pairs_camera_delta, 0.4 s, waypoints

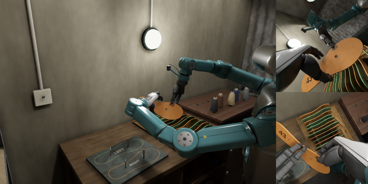R 189 60 1057, -46 84 -28, 31 45 84, 0, tips 15 39 124, 24 53 126, 6 53 125. L 103 78 1058, 34 48 81, -42 85 -32, 74, tips 15 -5 125, 24 -94 126, 6 -93 125. Base. Camera 614, 0 -95 -30

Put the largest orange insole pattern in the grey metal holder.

R: position x=+0 y=+0 z=+0 rotation rx=+0.0 ry=-0.1 rz=+0.1 thumb thumb_x=+2 thumb_y=+16 thumb_z=-7 index index_x=-2 index_y=-8 index_z=-4 middle middle_x=+0 middle_y=-5 middle_z=-2 | L: position x=+4 y=+6 z=+10 rotation rx=-0.2 ry=+0.8 rz=-0.5 grip=+8 thumb thumb_x=-1 thumb_y=+6 thumb_z=-1 index index_x=+0 index_y=-2 index_z=-1 middle middle_x=+0 middle_y=-2 middle_z=+0 | base forward=+0 left=+0 turn_left=+0.0
